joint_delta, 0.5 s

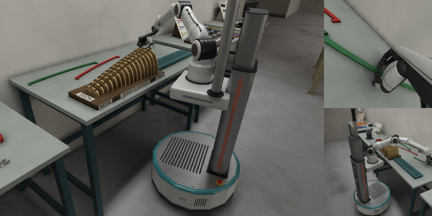R joints 49 57 58 25 53 -84, 657 -519 805, 0 -1 -100, 100 -3 0, 1, tips 25 50 154, 27 83 156, 9 63 90, -14 60 80, -31 59 72. Torso joints 453. Base. Camera -139 1241 1381, 28 -81 -51, -93 -36 6

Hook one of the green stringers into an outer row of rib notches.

R501463495464540522499t501513494i502487493m500501500r499502499l501500500 B500500500
